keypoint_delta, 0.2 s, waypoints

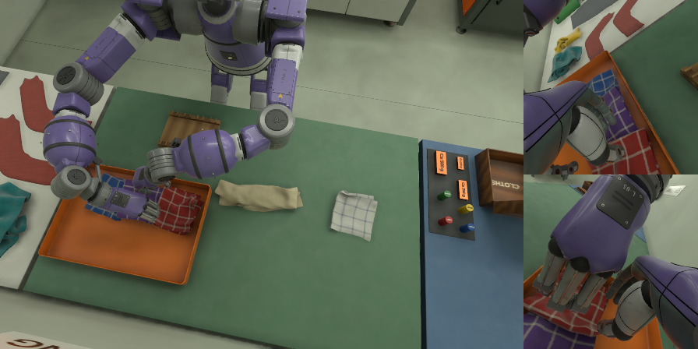R -326 860 235, 12 99 -3, 96 -12 -25, 33, tips 15 23 124, 21 71 125, 4 71 125, -12 71 122. L -300 859 314, 13 99 -2, 98 -13 -12, 33, tips 15 -23 124, 21 -71 125, 4 -71 125, -13 -71 121. Base. Camera 971, 2 93 38, 100 -2 0

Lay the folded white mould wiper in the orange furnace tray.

R508483508492500507497501491t500499500i500501500m500501500r500501500 L525483496499501511489499497t500501500i500499500m500499500r500499500 B500500500
